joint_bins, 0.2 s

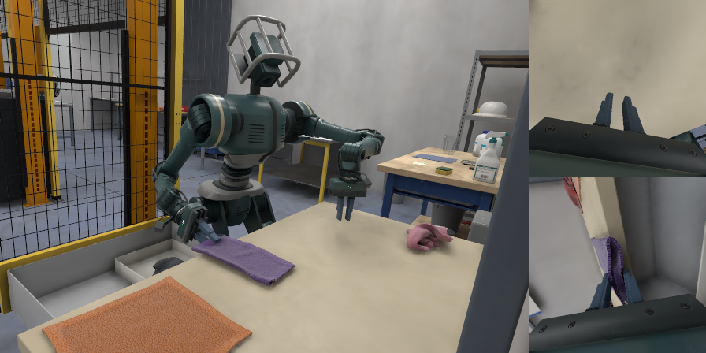R joints -45 5 34 131 -100 40 -149, 313 -343 163, 92 19 -34, -33 -7 -94, 22. L joints 81 27 -88 99 -99 89 -140, 442 70 208, 1 0 -100, -54 -84 -1, 18. Torso joints 376. Base. Camera 1024 -820 568, -72 65 -24, 66 75 8

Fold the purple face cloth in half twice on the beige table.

127 127 129 128 130 128 126 51 128 128 128 128 128 128 128 42 128 128 128 128
